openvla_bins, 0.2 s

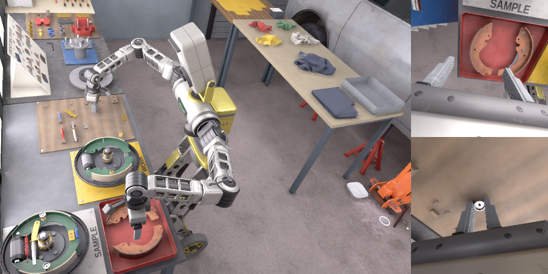R -590 -150 1691, -18 71 68, 2 69 -72, 19. L -235 285 1050, -18 71 68, -30 -70 65, 90. Base. Camera 1165, 18 -71 -68

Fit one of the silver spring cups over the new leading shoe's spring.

131 122 119 128 128 128 0 128 128 128 128 128 128 209 128 128 128
